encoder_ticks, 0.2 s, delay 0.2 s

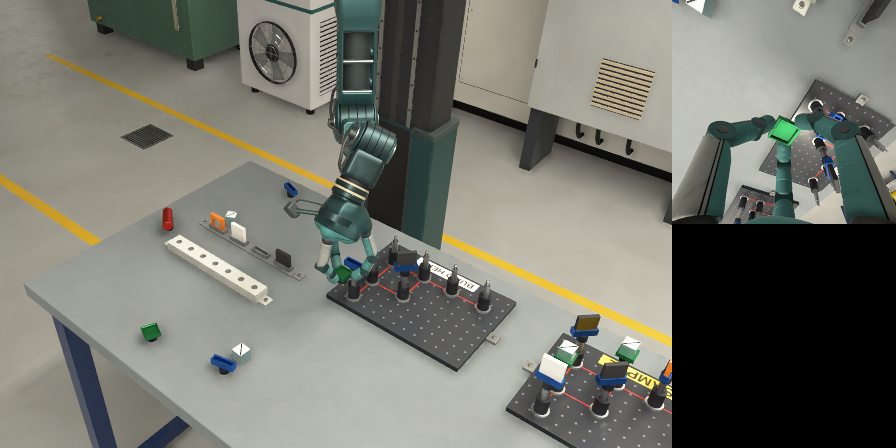R joints -45 1 116 -28 -87 -140, 357 201 981, 0 0 -100, -100 3 0, 30, tips 0 -20 152, 20 12 152, -22 13 152. Torso joints 832. Base. Camera 1097 783 1768, -63 -51 -59, -64 77 2
1540,2056,3367,1731,1061,459,30,0,-20,152,20,12,152,-22,13,152,832,0,0,2048

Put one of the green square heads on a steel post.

1377,1930,3519,1665,969,555,15,0,-16,151,11,9,149,-13,9,149,832,0,0,2048
